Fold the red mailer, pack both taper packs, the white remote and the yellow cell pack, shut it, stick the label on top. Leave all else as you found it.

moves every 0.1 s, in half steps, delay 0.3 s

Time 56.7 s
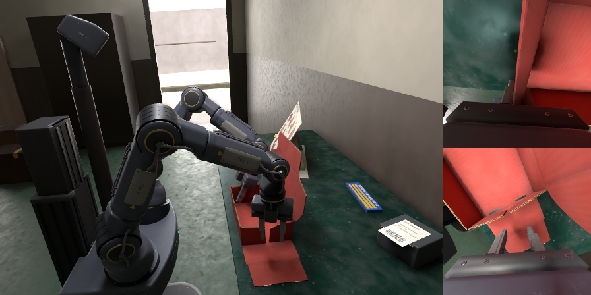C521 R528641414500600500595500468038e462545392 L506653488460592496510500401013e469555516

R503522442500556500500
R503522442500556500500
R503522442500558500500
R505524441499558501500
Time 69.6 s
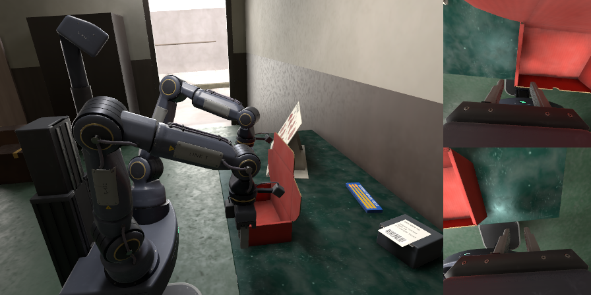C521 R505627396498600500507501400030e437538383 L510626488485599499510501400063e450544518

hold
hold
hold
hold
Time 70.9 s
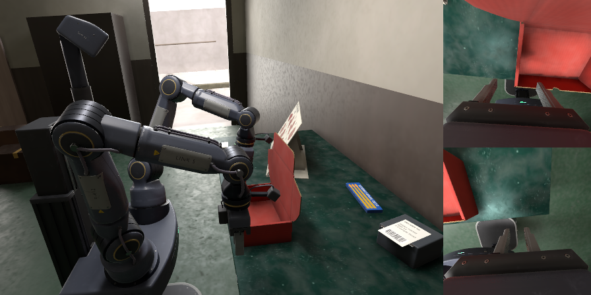C521 R503625390500600500507500400030e431538377 L510626488485599499510501400085e450544518

R499478501e501480504 L499478501e503482500
R497468500e503466503 L497468500e503468500
R499458499e503458500 L497458500e501460499
R499448499e500456500 L497448500e500456500
R499446501e499456499 L499444501e500456500
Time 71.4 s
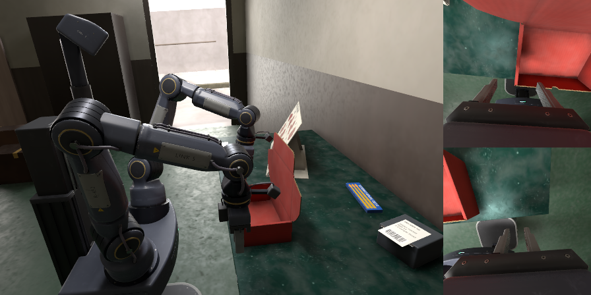C521 R503623390500600500507500400030e431536378 L510624488485599499510501400085e450542518

R496450501e499458499 L499450501e500458500
R497454500e500458500 L499454501e501458499
R499456499e501456501 L497458500e501458499
R499458501e503456503 L497458500e503458500
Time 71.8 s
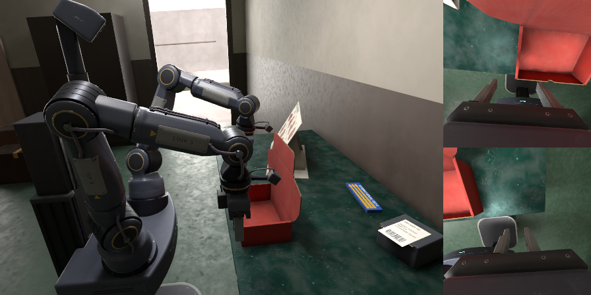C521 R503613390500600500507500400030e430528377 L510614488485599499510501400085e450533518

R499456501e501456501 L497456500e503458500
R499456501e501456501 L499456501e501458499
R499458499e501458501 L499458501e503458497
R497456500e501458501 L499456499e503458500
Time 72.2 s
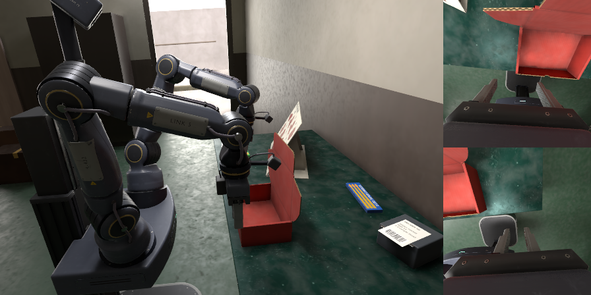C521 R503604390500600500507500400030e430519377 L510605488485599499510501400085e450525518

R497454500e500456500 L499454499e503458500
R497456500e501456501 L497456500e503456500
R497458500e504456501 L499458501e501456499
R499454501e501454501 L497454500e501456499
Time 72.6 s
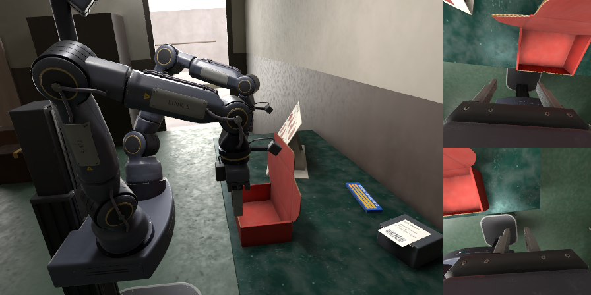C521 R503596390500600500507500400030e430510377 L510596488485599499510501400085e450516518

R499456501e501456501 L497456500e503458500
R499456501e501456501 L497456500e503458500
R497456500e501456501 L499456501e503458500
R497454500e501456501 L499454501e501456499
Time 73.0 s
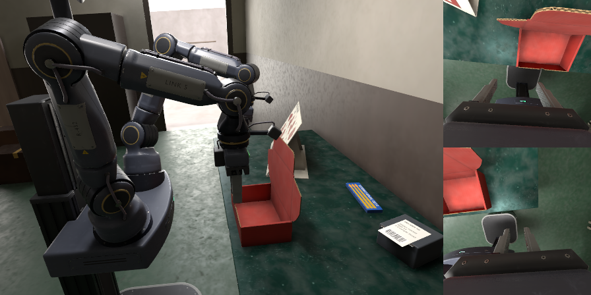C521 R503587390500600500507500400030e430501377 L510588488485599499510501400085e450507518

R497458500e501456501 L497458500e501458499
R497462500e506456503 L497464500e504458499
R497476500e507462504 L497476500e506466500
R499486501e506478503 L499486501e504480499
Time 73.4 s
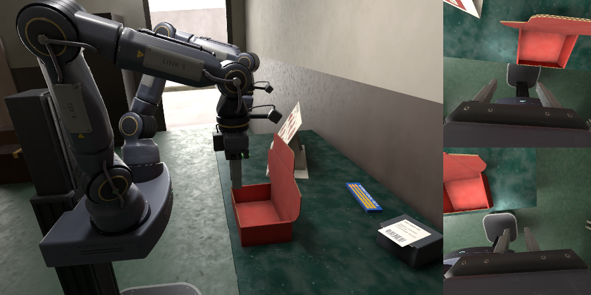C521 R503578390500600500507500400030e430492377 L510579488485599499510501400085e450498518

hold
hold
L497496500
hold
